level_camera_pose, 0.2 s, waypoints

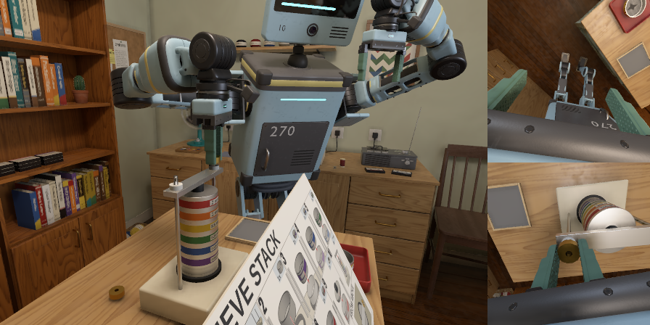R -61 145 610, 0 100 0, -25 0 -97, 27. L 389 -34 881, 0 100 0, -95 0 -30, 110. Base. Camera 421, 0 25 97, 100 -2 0
R485536402500600500475500403027 L597492470500600500405500470110 B500500500

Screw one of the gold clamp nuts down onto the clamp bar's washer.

R485536402500600500474500403018
